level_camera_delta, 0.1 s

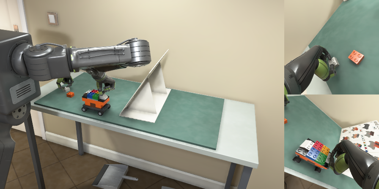R -176 581 1122, 0 100 0, 37 0 93, 0, tips 17 39 105, 20 51 105, 6 43 74, -10 40 66, -21 39 60. L -447 667 1359, 0 100 0, -66 -1 -75, 8, tips 18 -31 106, 18 -63 107, 7 -45 63, -10 -42 56, -22 -42 51. Base. Camera 693, 2 45 89, 100 -4 0

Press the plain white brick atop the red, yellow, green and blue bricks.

R500503499499500499501t501504498i500497500m500500497r500500497l500500497 L500501501500500500492t501493497i501507497m500500500r500500500l500500500 B500500500
